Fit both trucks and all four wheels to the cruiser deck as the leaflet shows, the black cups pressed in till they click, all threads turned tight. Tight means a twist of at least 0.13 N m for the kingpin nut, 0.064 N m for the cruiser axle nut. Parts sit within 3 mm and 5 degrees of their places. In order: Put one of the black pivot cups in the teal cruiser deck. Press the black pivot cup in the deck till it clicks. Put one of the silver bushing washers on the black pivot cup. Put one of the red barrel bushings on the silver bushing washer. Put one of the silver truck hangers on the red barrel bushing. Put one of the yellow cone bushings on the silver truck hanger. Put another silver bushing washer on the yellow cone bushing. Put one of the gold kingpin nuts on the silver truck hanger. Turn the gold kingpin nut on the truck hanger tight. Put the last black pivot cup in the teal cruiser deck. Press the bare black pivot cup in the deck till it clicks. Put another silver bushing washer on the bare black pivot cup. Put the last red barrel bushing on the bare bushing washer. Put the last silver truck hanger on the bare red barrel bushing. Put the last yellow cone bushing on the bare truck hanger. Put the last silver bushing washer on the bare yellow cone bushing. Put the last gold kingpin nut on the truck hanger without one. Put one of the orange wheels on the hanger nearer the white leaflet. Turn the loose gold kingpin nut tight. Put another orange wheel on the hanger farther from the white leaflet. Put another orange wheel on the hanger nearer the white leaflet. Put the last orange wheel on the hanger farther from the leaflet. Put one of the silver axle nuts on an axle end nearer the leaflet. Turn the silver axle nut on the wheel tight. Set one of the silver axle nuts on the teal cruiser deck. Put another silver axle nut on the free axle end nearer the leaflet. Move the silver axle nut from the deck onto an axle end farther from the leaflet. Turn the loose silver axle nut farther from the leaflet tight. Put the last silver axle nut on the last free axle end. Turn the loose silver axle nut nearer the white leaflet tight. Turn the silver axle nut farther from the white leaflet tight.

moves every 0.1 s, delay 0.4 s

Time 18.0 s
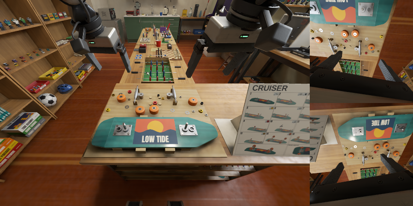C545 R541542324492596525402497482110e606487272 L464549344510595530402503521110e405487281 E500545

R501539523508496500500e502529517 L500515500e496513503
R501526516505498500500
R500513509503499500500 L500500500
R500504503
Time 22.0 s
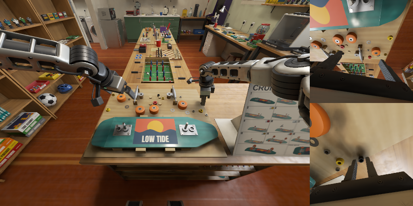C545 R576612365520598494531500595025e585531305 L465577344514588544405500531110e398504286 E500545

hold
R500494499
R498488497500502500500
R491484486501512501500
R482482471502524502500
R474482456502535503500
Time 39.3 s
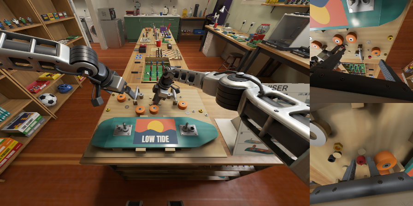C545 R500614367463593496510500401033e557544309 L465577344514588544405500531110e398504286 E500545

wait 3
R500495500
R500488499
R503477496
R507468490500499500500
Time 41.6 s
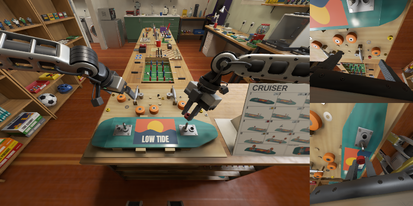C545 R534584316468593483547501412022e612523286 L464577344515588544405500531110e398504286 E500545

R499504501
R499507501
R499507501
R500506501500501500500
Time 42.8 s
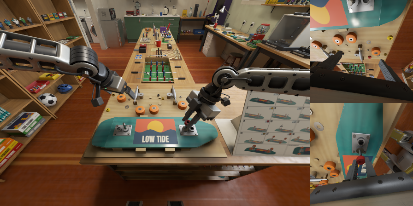C545 R535592315465593489531500405022e614527284 L465577344515588544405500531110e398504286 E500545

R500516500
R500519500
R500517500e497504503
R500512500e497501503
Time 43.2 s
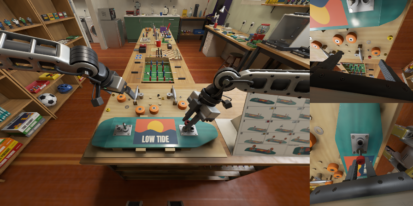C545 R535593315464593491525500403022e615527283 L465577344515588544405500531110e398504286 E500545

R500505500
hold
R500500500500500500510
R500500500500500500508
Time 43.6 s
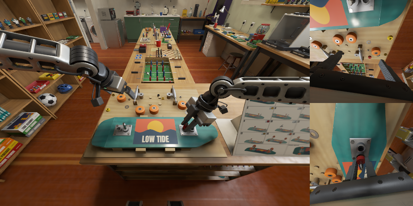C545 R535600315464593490525500403022e614529284 L465577344514588544405500531110e398503286 E500545

hold
hold
R500498500
R500488500
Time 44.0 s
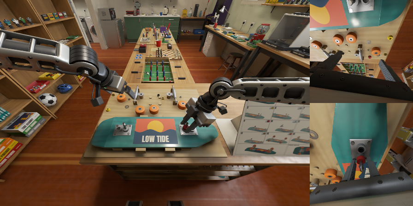C545 R535601315465593491525500403031e614529285 L465576344515588544405500531110e398503286 E500545

R500478500
R500473500
R500472502
R499470513502498500500
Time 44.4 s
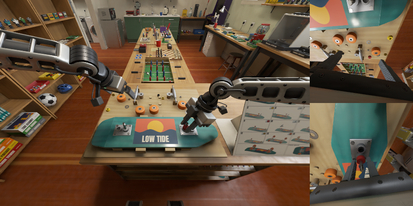C545 R535600315464593491525500403030e614529285 L465576344514588544405500531110e398503286 E500545

R498470527504493498500
R498474545512480495500
R498479559520468492500
R498489566522462489500e466490528
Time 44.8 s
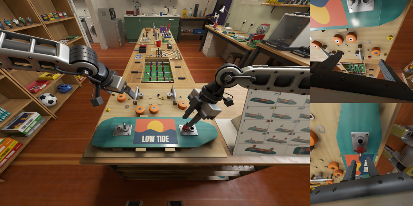C545 R535588316465593491525500403030e615525283 L465576344515588544405500531110e398503286 E500545

R499499568522460486500e462493528
R499509569520459484500e458499527
R499518568518459483500
R499528563516460482500
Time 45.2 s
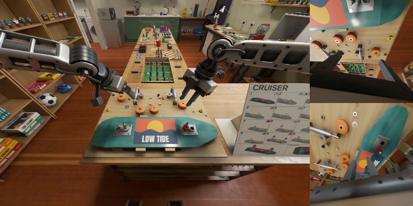C545 R534577337474597500557516420030e607520291 L465577344514588544405500531110e398504286 E500545

R500535556514464481500
R500534541509478488500
R500528525504492495500
R501516512
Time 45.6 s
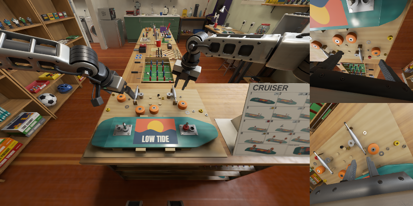C545 R533582366492598517595513472030e589520302 L465577344514588544405500531110e398503286 E500545

R500506503
R500501500
hold
hold
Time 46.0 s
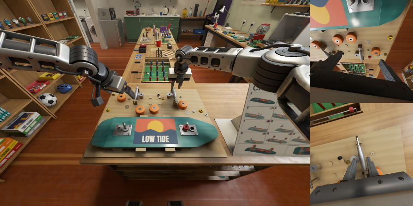C545 R533595381501597526600500500030e573529308 L465577344514588544405500531110e398503286 E500545

hold
R499510500
R499520499
R499523499
R500518500
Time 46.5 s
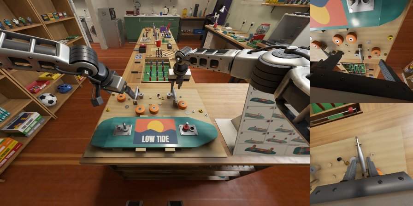C545 R533595381501597526600500499030e573529309 L465577344514588544405500531110e398503286 E500545

R500512500
R500507500
hold
hold
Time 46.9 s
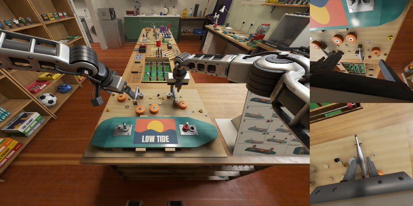C545 R533603381500597526600500499030e572533309 L465577344514588544405500531110e398503286 E500545

R500500500500500500470
hold
hold
hold
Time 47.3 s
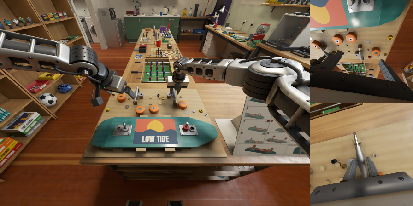C545 R533605381501597526600500499030e572534309 L465577344514588544405500531110e398503286 E500545

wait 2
R499494500
R500487498
R502477491
R503471482
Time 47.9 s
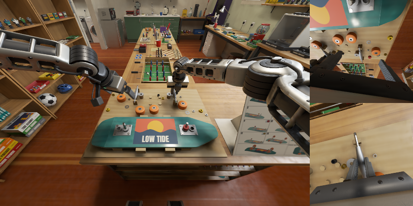C545 R533605381501597526600500499020e572534309 L465577344514588544405500531110e398503286 E500545

R505465471
R507464460
R509467453e537473482
R509472450e534476480
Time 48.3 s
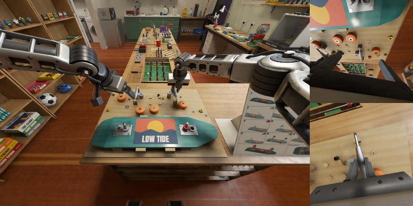C545 R533599378501596526600500499020e574531308 L465577344515588544405500531110e398503286 E500545

R510479447500500499500e531481479
R510484445
R510490443
R510496443
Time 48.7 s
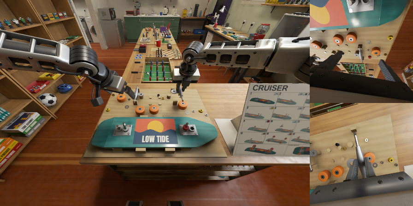C545 R536584361501596527600500499020e589520302 L465577344515588544405500531110e398504286 E500545

R510506444
R509514448e518502483
R507518460499500499500e511504490
R504516475
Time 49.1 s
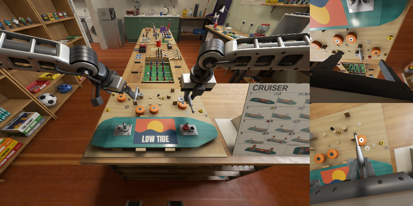C545 R541578334501596528600499500020e606514290 L465577344515588544405500531110e398504286 E500545

R502510489
R500504497
hold
hold
